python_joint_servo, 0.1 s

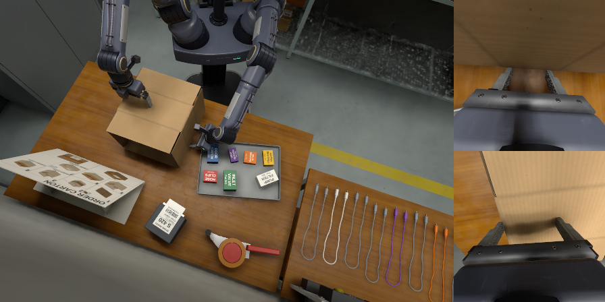R joints 6 17 -23 101 -9 54 7, 410 -395 1009, 4 6 -100, 50 86 8, 110. L joints -20 90 5 41 15 62 75, 530 -183 816, -30 -53 -80, -87 50 0, 70. Torso joints 563. Base. Camera 978 -177 1937, -31 11 -94, 15 99 6
right.servo_j([0.104, 0.302, -0.394, 1.761, -0.150, 0.936, 0.122])
right.gripper.move(0.110)
left.servo_j([-0.342, 1.573, 0.086, 0.708, 0.260, 1.089, 1.310])
left.gripper.move(0.070)
torso.move(0.563)
base.move(0.000, 0.000, 0.000)

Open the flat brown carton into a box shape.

right.servo_j([0.092, 0.310, -0.383, 1.763, -0.139, 0.930, 0.139])
left.servo_j([-0.298, 1.510, 0.105, 0.787, 0.272, 1.078, 1.262])
left.gripper.move(0.060)
